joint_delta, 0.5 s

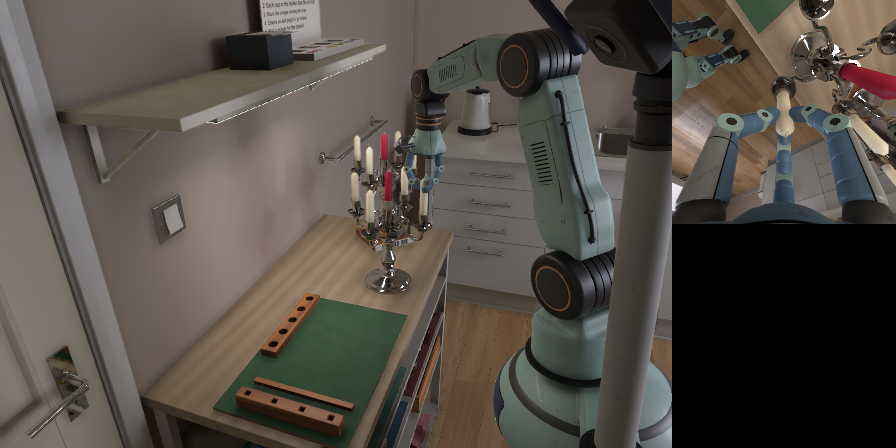R joints 46 13 94 6 70 17, 338 -328 319, 2 2 -100, 42 -91 -1, 13, tips 0 -14 146, 13 8 146, -13 8 146. Torso joints 310. Base. Camera 82 816 775, 37 -82 -43, -92 -39 -4

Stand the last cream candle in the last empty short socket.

R500506512501482498487t500518490i477487484m523486484 B500500500
